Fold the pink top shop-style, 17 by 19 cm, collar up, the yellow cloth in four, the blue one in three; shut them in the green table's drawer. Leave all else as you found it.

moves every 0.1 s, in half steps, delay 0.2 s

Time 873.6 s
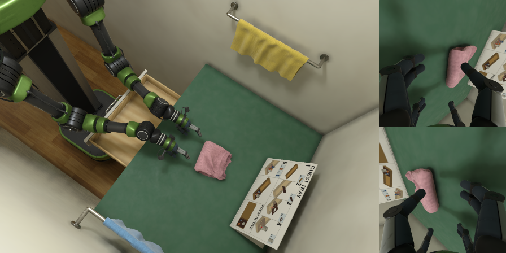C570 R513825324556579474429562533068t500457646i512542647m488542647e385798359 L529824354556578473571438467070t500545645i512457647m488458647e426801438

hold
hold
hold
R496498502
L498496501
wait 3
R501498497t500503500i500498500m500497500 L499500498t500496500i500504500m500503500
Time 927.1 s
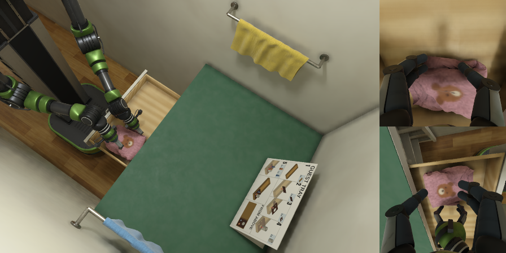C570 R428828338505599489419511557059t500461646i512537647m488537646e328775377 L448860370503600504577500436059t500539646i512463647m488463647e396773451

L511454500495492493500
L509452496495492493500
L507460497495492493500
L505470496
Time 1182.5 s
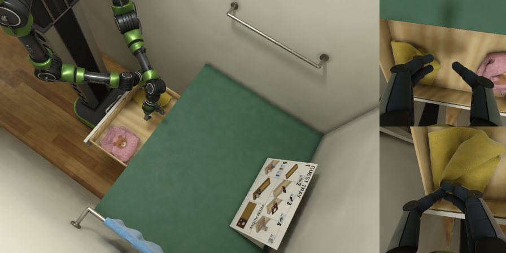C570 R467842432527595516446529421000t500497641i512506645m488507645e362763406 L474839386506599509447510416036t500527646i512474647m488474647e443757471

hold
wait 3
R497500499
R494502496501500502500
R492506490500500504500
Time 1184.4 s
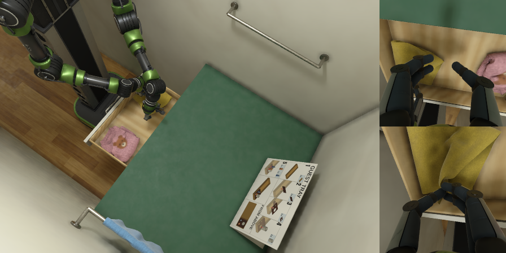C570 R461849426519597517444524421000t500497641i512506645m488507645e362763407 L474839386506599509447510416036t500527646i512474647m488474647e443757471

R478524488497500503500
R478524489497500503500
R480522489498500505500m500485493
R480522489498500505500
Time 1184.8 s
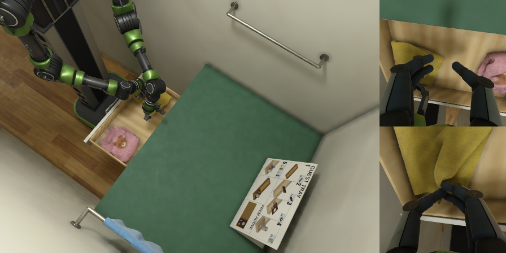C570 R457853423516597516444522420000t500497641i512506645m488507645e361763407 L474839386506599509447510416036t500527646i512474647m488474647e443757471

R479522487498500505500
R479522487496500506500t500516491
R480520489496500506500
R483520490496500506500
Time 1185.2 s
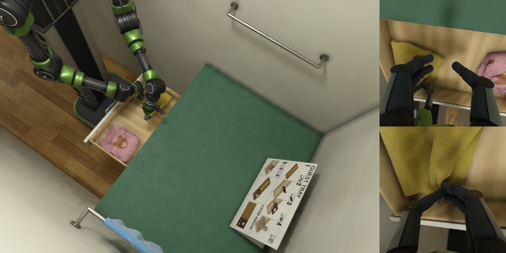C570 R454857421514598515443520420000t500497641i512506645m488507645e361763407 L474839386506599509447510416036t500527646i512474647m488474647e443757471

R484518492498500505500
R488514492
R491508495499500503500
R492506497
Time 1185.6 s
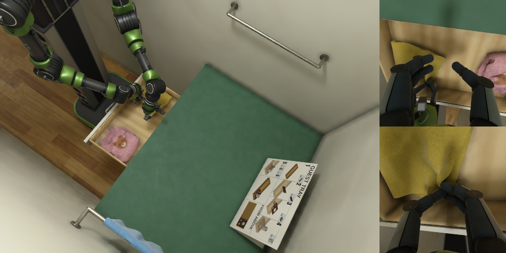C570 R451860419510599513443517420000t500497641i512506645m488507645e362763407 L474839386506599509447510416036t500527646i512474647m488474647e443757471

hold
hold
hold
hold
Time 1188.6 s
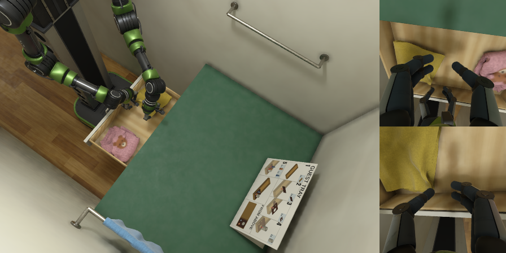C570 R442850407509599512443516420032t500475646i512524646m488524647e354762412 L474835385506599509447510416036t500527646i512474647m488474647e443757470

R488454487 L500474494
R488454487496500495500 L498474494
R490454487 L500474494
R489454489498500494500 L498476494
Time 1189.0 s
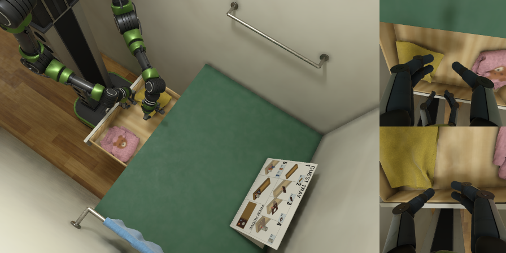C570 R441842404512599511443515419032t500475646i512524646m488524647e349761415 L474831384506599509447510416036t500527646i512474647m488474647e442757470

R491452489498500494500 L500476494
R491452489496500495500 L498476494
R492454490496500495500 L498474494
R492456490 L498474494
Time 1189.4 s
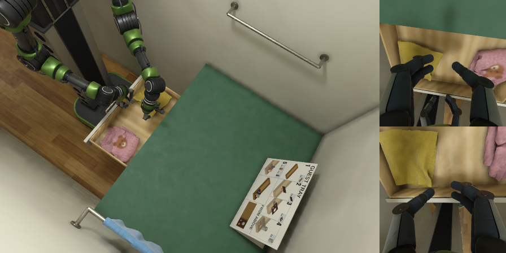C570 R439835402515599509443516419032t500475646i512524646m488524647e346759417 L474827382506599508447510416036t500527646i512474647m488474647e443757470

R493462492498500496500 L500476494
R493466494498500496500 L498480496
R497476497 L499486498
R497484499 L499490498
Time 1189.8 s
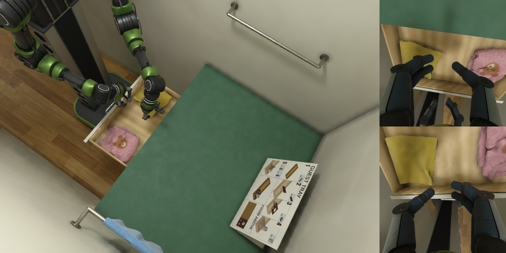C570 R438828401516598508444516419032t500475646i512524646m488524647e343758420 L473824381506599508447510416036t500527646i512474647m488474647e443756469

hold
R498496501
L499498503
hold
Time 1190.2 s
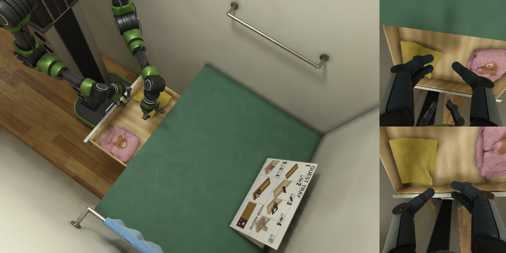C570 R438825400518598507444516419032t500475646i512524646m488524647e343758421 L474822380506599509447510416036t500527646i512474647m488474647e443756468

hold
R498500501498500501500
L500498500
R498504496494498502500 L504498498497504499500
R500506494493496503500 L507498495495506498500
R500508489491494504500 L510496494492508497500
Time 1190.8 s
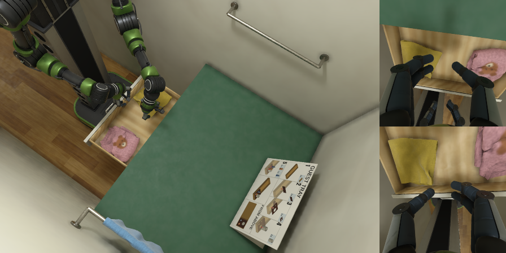C570 R438825400517598507444515419032t500475646i512524646m488524647e343758421 L474822381506599508447510416036t500527646i512474647m488474647e443756468

R499510487489492505500 L514494492492510497500
R500514483485490506500 L518494491490514496500
R499516481483490507500 L521494487487516495500
R499518477480488508500 L524492484484518493500
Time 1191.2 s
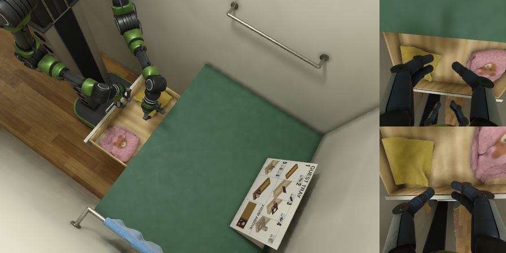C570 R438827398515599503446511417032t500475646i512524646m488524647e343758420 L475821379507600505444508418036t500527646i512474647m488474647e443756468

R499518472479486511500 L527490482484520493500
R501518465475484512500 L530488479482520492500
R502518462473482513500 L534486477479522491500
R504516457469480513500 L535484475476524488500
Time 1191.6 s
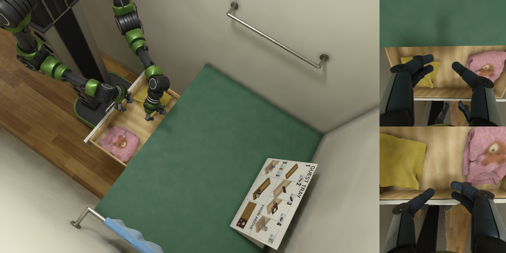C570 R437830394511599493451499413032t500475646i512524646m488524647e346759418 L479820376511599496436504423036t500527646i512474647m488474647e444756468

R505516455467480515500 L536480472475526486500
R508512451467480515500 L539478473472526485500
R510508451466480516500 L541476473472524485500
R512502450465480514500 L539474473472524483500
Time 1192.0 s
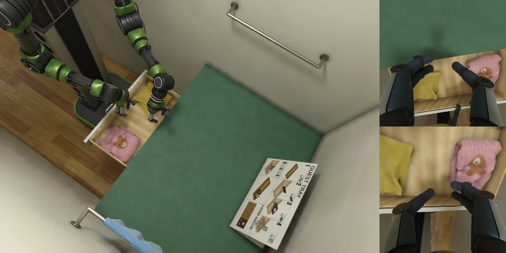C570 R438833385504597475463478409032t500475646i512524646m488524647e350761415 L486817371516597480425499434036t500527646i512474647m488474647e446755468

R512498450465478514500 L541472473472522483500
R515494451465478514500 L539470473471522482500
R517492452466480516500 L539468473471520482500t500499500i500501500m500501500
R522486452466480516500 L540466475471520482500
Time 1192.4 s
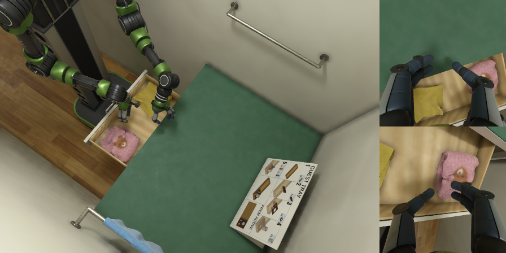C570 R440834377500591459475461412032t500475646i512524646m488524647e355762412 L492814366520591465417496444036t500527646i512474647m488474647e449755468

R523482452464480517500 L538464476471520482500
R526478453463480515500 L539462480472518479500
R526474457465482514500 L537460480472518479500
R529470460465482514500 L538458482471516477500
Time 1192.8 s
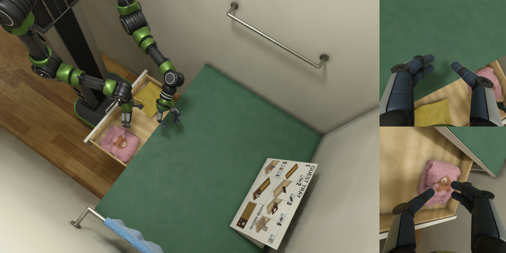C570 R443832368498581442490442419032t500475646i512524646m488524647e360763409 L499808361523582448411496455034t500526646i512475647m488475647e451754468

R530466462465482514500 L539456484471516477500
R532462463465482514500 L538456487471514477500
R534458467465482514500 L538454487471512477500
R537454470464484512500 L539452489470512475500
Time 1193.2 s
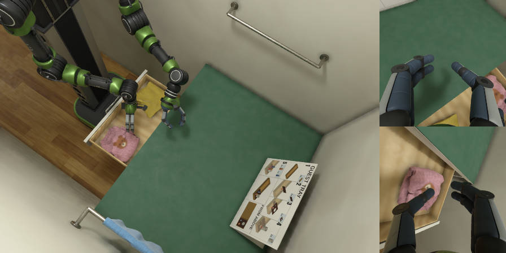C570 R448827360498566425505425434032t500475646i512524646m488524647e366763407 L506801357527567431406502465034t500526646i512475647m488475647e453754469

R538452472464484512500 L537452491470512475500
R540448475464486512500 L537450496472510475500
R540446477464486512500 L535450496472510475500
R541442483466486512500 L536448498472508475500
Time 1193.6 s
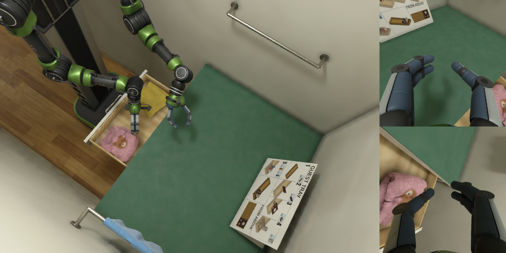C570 R455819354502550413517414451032t500475646i512524646m488524647e371763406 L513793355530551419405510471034t500526646i512475647m488475647e455753469

R542440485466486512500 L537448500472508473500
R544438491466486512500 L536448503473506472500
R543436493463488511500 L535446505473506472500
R543434500465488510500 L533446508473504472500
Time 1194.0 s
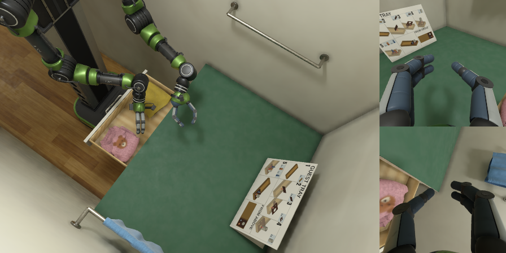C570 R461810351506534406525409468032t500475646i512524646m488524647e377763406 L518785354532535412405518473034t500526646i512475647m488475647e457753470

R544432502465488510500 L534446510473504472500
R543430506465490510500 L533448512475502471500
R542430509464490508500 L532446515475502471500t500499500i500501500m500501500
R544428512466490507500 L531446518475502469500
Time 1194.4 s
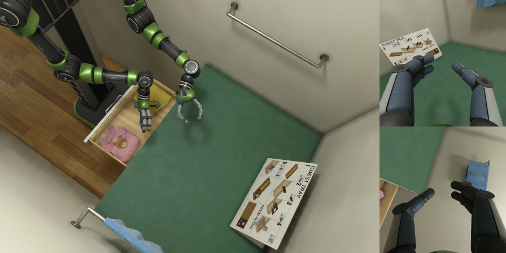C570 R468799350511516402533406489032t500475646i512524646m488524647e382763406 L524776355533516407408529472034t500526646i512475647m488475647e459752471

R542428518466492507500 L532446519475500469500
R541426522466492507500 L530448520475500469500
R541426526465492505500m500499500 L531448522476498469500
R540424529465492505500 L530448525476498469500
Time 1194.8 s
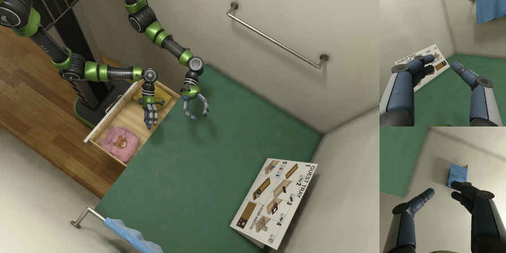C570 R476787351516497401538408509032t500475646i512524646m488524647e388762407 L530767357533497406414540468032t500525646i512476647m488476647e461752471

R540424534465492505500 L526448526476498469500
R538424536465494505500 L527450530478496468500
R537424539467494503500 L525450531478496468500
R535424544467494503500 L524452533478494468500
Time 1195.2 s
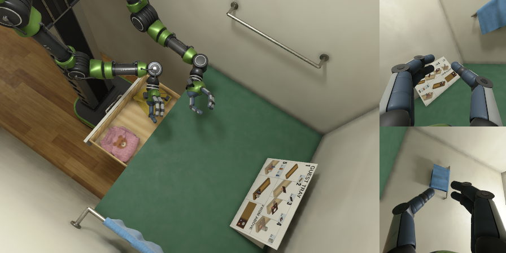C570 R484773356521477405540414530031t500475646i512524646m488523647e393761408 L536757361531476408423551461032t500525646i512476647m488476647e464751472

R534424547467494503500 L524452533478494468500
R533426549468496502500 L523454536480492467500
R530426553468496502500 L523454536480492467500
R528430553470496499500 L521456537481492469500
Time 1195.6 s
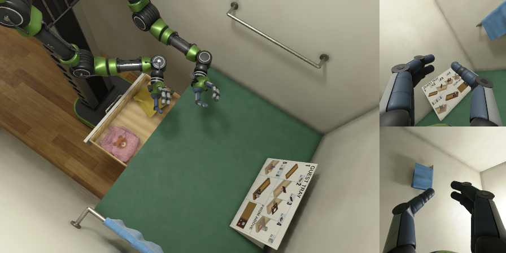C570 R490762363525462411541421545031t500475646i512524646m488523647e398759410 L540750366529461412433557453032t500525646i512476647m488476647e466751473

R524434553470496499500 L518460534483492470500
R520440550474496500500 L515464533485492474500
R517444547476498499500 L513468531486492476500t500499500i500501500
R514450544478498498500 L509472529486492477500
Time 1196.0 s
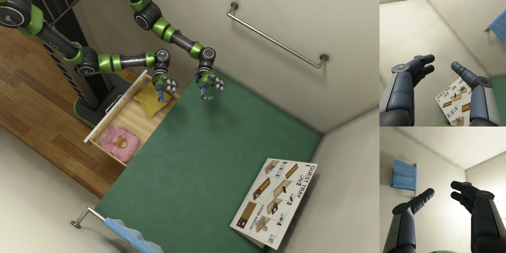C570 R496749372527445421540431561031t500475646i512524646m488523647e402758412 L544742373523446419448563443032t500525646i512476647m488476647e468750474

R511456539480498499500 L508476525489492479500
R508464536484498498500 L506480521491494482500
R506468530487500499500 L506482519492494486500
R506474526488500498500 L504486516495496487500
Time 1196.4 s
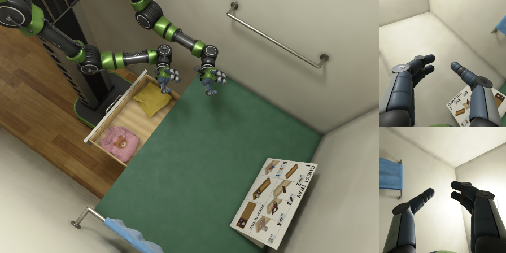C570 R498741380528436428539439569031t500475646i512524646m488523647e405756414 L546737377519438424459565436031t500524646i512477647m488476647e469750475

R504478520491500499500 L503488512496496491500
R502484514493498499500 L501490508497498493500
R499490509
R498494505497500499500 L497494503498498496500
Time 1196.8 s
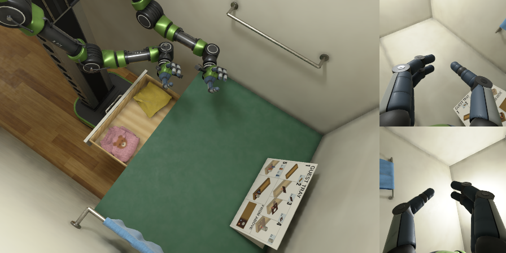C570 R500737384528432432539443572031t500475646i512524646m488523647e407755415 L548735380517434427464565433031t500524646i512477647m488476647e470749476

hold
hold
L497498499500500500500
hold
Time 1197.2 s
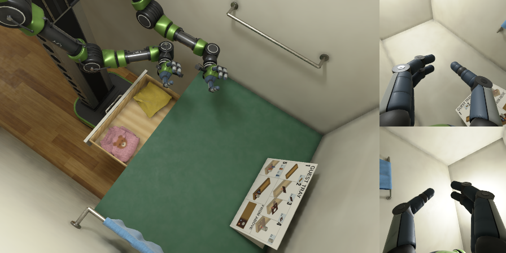C570 R500736385528431433538444574031t500475646i512524646m488523647e408755415 L548734381516433428467565432031t500524646i512477647m488476647e470749476

hold
hold
hold
R495498498 L495498498
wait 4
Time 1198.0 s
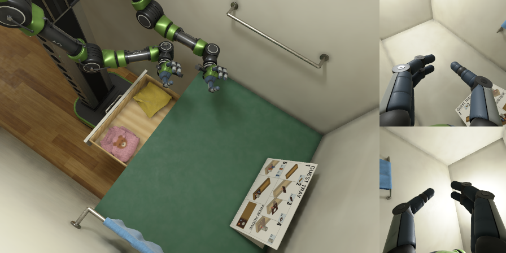C570 R500735385527431433538444574031t500475646i512524646m488523647e407755415 L548735380516433427466565432031t500524646i512477647m488476647e470749476

R497502499 L496500500
R497510499e502510499 L496508502e504510498
R497524499e502524499 L496522502e504522498
R496538500e502540499 L498538501e504538498
R498552501e502548499 L497552499e506546498
R498564501e503552501 L497564499e505550496
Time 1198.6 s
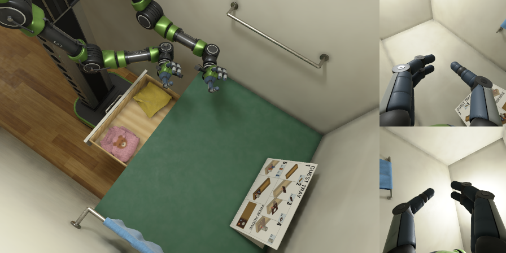C570 R500737385527431433538444574031t500475646i512524646m488523647e407757415 L547736380516433427466565432031t500524646i512477647m488476647e470751476

R498562501e503554501 L497562499e505552496
R496560500e502554499 L496560500e504552498
R496552500e502554499 L496552500e504552498
R496552500e502554499 L496550500e504552498
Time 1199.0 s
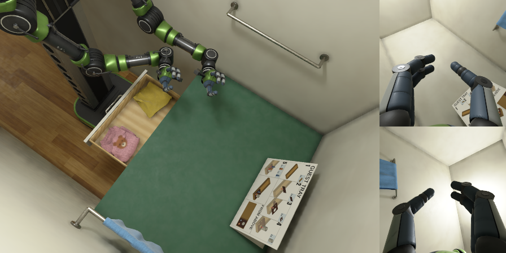C570 R500746385528431433538444574031t500475646i512524646m488523647e408765415 L548745380516433427466565432031t500524646i512477647m488476647e470759476

R497552499e502554499 L496550500e504552498
R497552499e502554499 L498552501e504552498
R497552499e502554499 L498552501e504552498
R498552501e502554499 L498552501e504552498
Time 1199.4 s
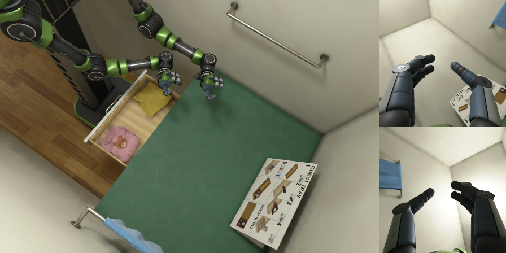C570 R500756385527431433538444574031t500475646i512524646m488523647e408774415 L547755380516433427466565432031t500524646i512477647m488476647e470768476

R498554501e502554499 L497552499e504552498
R496552502e502554499 L496552500e504552498
R496552500e502554499 L496552500e504552498
R497550499e502554499 L496550500e504552498
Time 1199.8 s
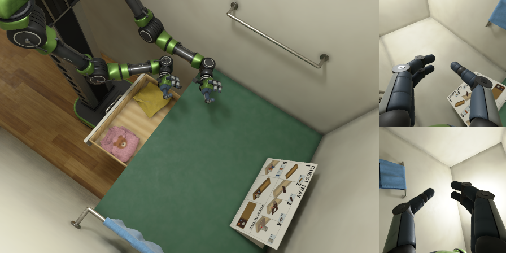C570 R500765385528431433538444574031t500475646i512524646m488523647e408783415 L548764380516433427466565432031t500524646i512477647m488476647e470777476

R497548499e502554499 L497548499e504552498
R497540499e500554500 L498538501e502552499
R498526501e500540500 L498526501e502538499
hold
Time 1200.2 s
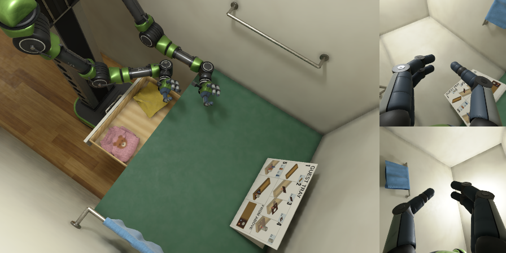C570 R500774385527431433538444574031t500475646i512524646m488523647e408792415 L547773380516433427466565432031t500524646i512477647m488476647e470786476

hold
hold
hold
B502498498
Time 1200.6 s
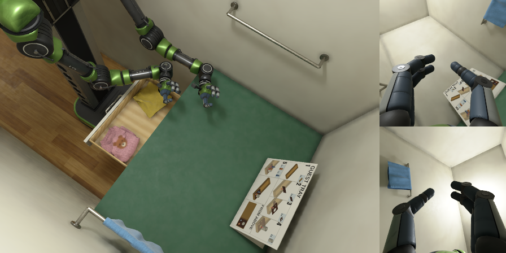C570 R500777385528431433538444574031t500475646i512524646m488523647e407797415 L548776380516433427467565432031t500524646i512477647m488476647e470791476

R497500499 B508493490
B516485479
B525476468
B532468459
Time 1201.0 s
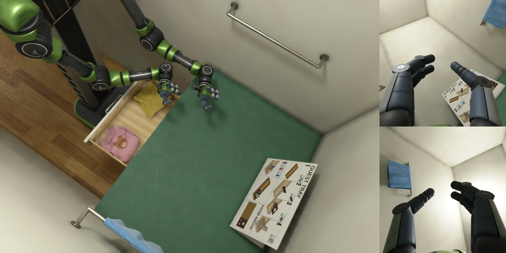C570 R499777381526430433540445573031t500475646i512524646m488523647e407797413 L546776375515433427465565433031t500524646i512477647m488476647e471791473

B538461451
B542457446
B543455443
B543455442
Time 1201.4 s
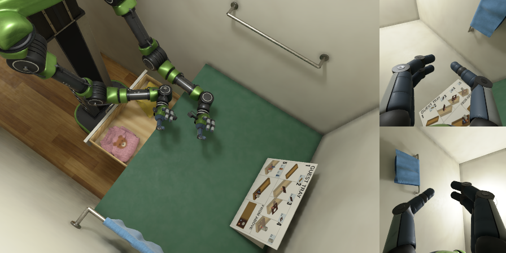C570 R491778344517431430549444567031t500475646i512524646m488523647e405797392 L538777332505433426456565438031t500524646i512477647m488476647e475791444

B542456443
B539460447
B534465454
B528471463
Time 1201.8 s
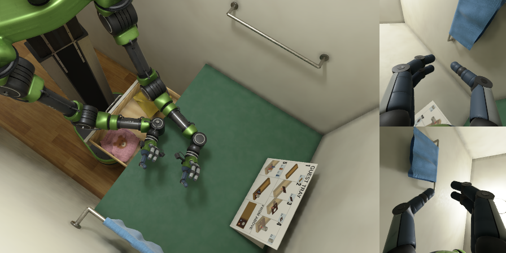C570 R476777304506431428559444558031t500475646i512524646m488523647e397797362 L520776285493433426447565446031t500524646i512477647m488476647e475792401

B521479473
B513488483
hold
hold
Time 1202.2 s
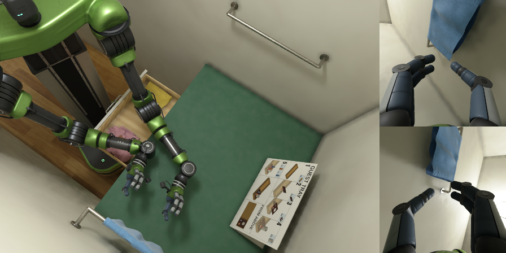C570 R460778276497431428565444551031t500475646i512524646m488523647e389797343 L501777252485433427441566452031t500524646i512477647m488476647e471792372

hold
hold
hold
hold
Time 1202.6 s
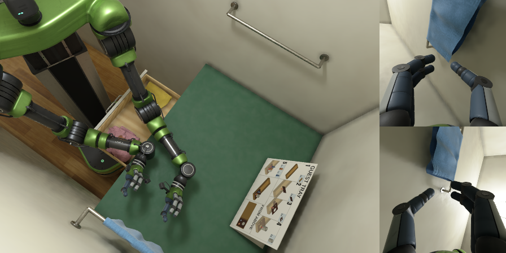C570 R459777275497430428566445551031t500475646i512524646m488523647e388797342 L500776251484433428441565453031t500524646i512477647m488476647e470792370

hold
hold
hold
hold
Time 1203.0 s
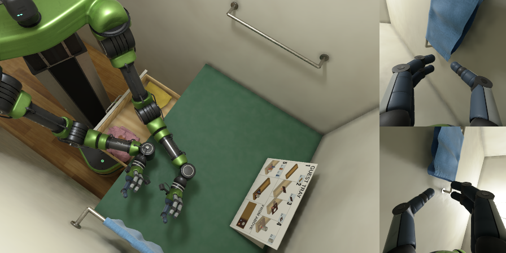C570 R459777274496431428566444550031t500475646i512524646m488523647e388797341 L500777250484433427441565453031t500524646i512477647m488476647e471791370

hold
hold
R498498496 L497498497
R499498492 L496496491
R499496481 L494494481501500502500
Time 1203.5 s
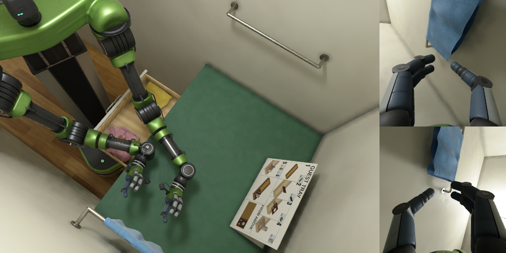C570 R459777274496431428566444550031t500475646i512524646m488523647e388797341 L500776250484433427441565453031t500524646i512477647m488476647e471791370

R499496472 L495494472502500504500
R501496465 L494494464502500506500
R501496461500498500500 L492494460504498505500
R501494461 L492492460504498505500
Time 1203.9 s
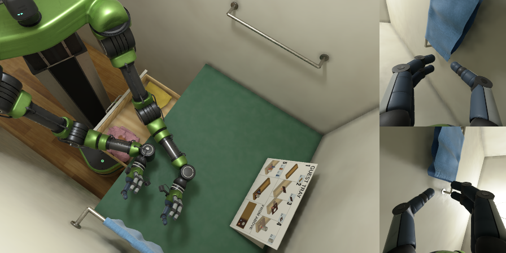C570 R459777272496431428566444550031t500475646i512524646m488523647e389797340 L500776247485433427440565453031t500524646i512477647m488476647e471790368

R500494459 L492492460
R499494460 L492492460502500506500
R501494461 L493492457502500506500
R500494459 L493492457
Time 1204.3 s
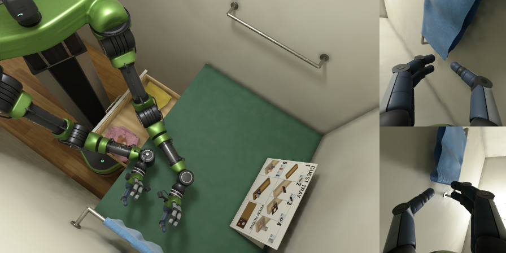C570 R459777266497431428566444551031t500475646i512524646m488523647e390796338 L499775241487434426439564454031t500524646i512477647m488476647e472787363

R503494460500498500500 L493492457503498503500
R501494461 L492490460504498505500
R500496463 L494492464
R499496472 L495492472502500504500
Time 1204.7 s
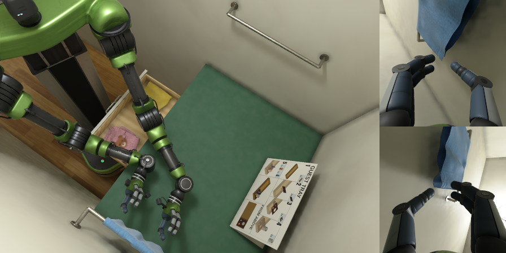C570 R460776259497430428566445551031t500475646i512524646m488523647e392795335 L498774234489434425437563454031t500524646i512477647m488476647e473782357

R499496481 L496496480
R500496489 L495496489501500502500
hold
hold
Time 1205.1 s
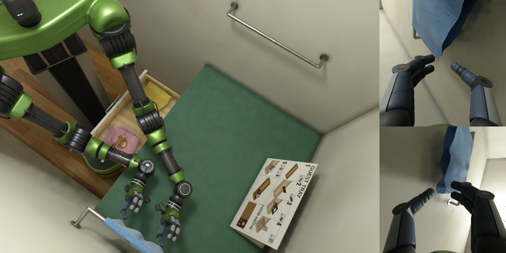C570 R460775253498430428565445551031t500475646i512524646m488523647e393794333 L498774228491435424436562455031t500524646i512477647m488476647e474778352

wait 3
L499498503
hold
L500498504
hold
hold
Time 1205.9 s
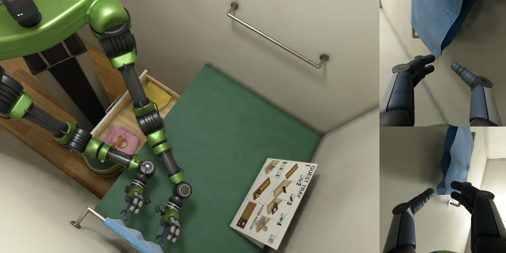C570 R461775252498431428565445551031t500475646i512524646m488523647e393794333 L498773227491436424436562455031t500524646i512477647m488476647e474778351

hold
L498496501
R498494501 L497496499
R498490501 L498494496
R500486500 L498494494
